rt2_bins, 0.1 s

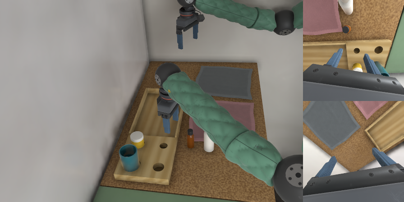R 830 115 244, 0 0 -100, 0 100 0, 110. L 628 524 133, 1 1 -100, -22 97 1, 65. Base. Camera 81 1180 875, 56 -58 -59, -76 -64 -10

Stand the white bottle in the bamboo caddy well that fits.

0 128 128 128 128 128 128 0 113 117 130 128 128 128 105 128 128 128
